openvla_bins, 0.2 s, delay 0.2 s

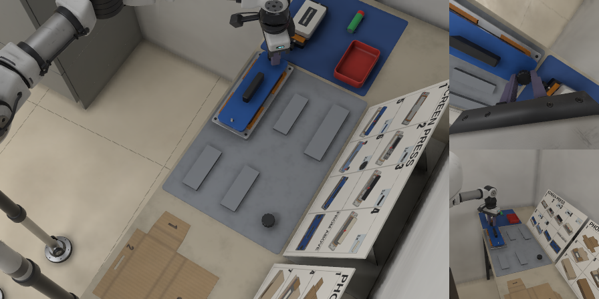R 118 -230 1458, 6 43 90, -20 -88 43, 27. Base. Camera 1278, -6 -43 -90

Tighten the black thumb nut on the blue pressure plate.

128 128 128 128 128 128 98 128 128 128
